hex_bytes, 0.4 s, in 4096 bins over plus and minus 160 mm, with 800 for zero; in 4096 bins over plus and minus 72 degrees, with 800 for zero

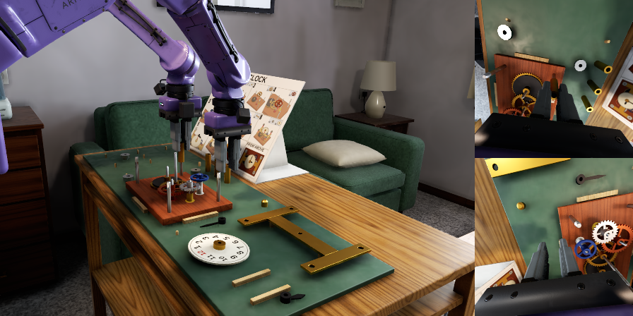R -16 289 869, 0 100 0, -84 0 -54, 22. L -135 275 977, 0 100 0, 84 0 54, 15. Base. Camera 1179, 1 30 95, 100 -3 0

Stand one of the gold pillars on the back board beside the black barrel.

800800800800800800C32801805876800800800FFF800800800
